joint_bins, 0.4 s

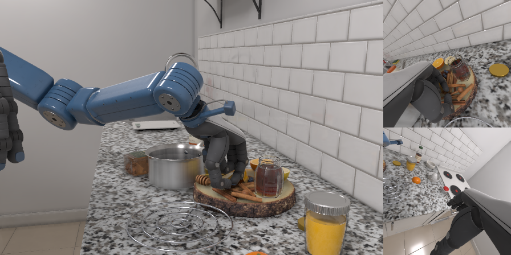R joints 99 19 -97 100 -120 80 -95, 760 69 240, 0 0 -100, 100 0 0, 136, tips 21 -15 175, 30 148 177, 6 149 178, -18 150 173, -40 147 146. L joints 51 31 -30 65 3 -100 91, 893 557 48, 10 2 -99, -5 -100 -2, 0, tips 25 -51 155, 27 -82 157, 7 -62 105, -14 -57 94, -31 -56 84. Torso joints 469. Camera 1264 -163 355, -54 82 -20, 83 55 0

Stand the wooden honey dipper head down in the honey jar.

128 128 128 128 128 128 128 255 128 128 128 128 128 128 128 128 128 128 128 128 128 128 128 127 128 128 127 128 129 129 0 128 128 128 128 128 128 128 128 128 128 128 128 128 128 128 128
